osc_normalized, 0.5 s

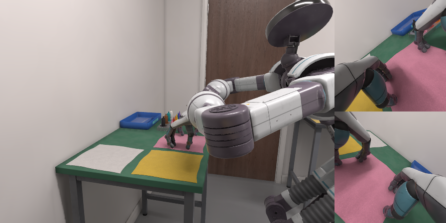R 611 -125 21, -1 1 -100, 98 18 0, 53, tips 21 22 153, 30 94 154, 6 95 155. L 621 77 21, 1 0 -100, -99 17 -1, 53, tips 21 -21 153, 30 -95 154, 5 -95 154. Base. Camera 428 1098 413, 24 -95 -21, -97 -25 0

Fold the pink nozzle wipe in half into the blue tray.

[0.000, 0.000, 0.000, 0.000, 0.000, 0.000, 0.33, 0.000, 0.046, 0.000, 0.000, -0.038, 0.000, 0.000, -0.039, 0.000, 0.000, 0.000, 0.000, 0.000, 0.000, 0.000, 0.46, 0.005, -0.032, -0.001, 0.000, 0.046, 0.000, 0.002, 0.043, 0.000, 0.000, 0.000, 0.000]
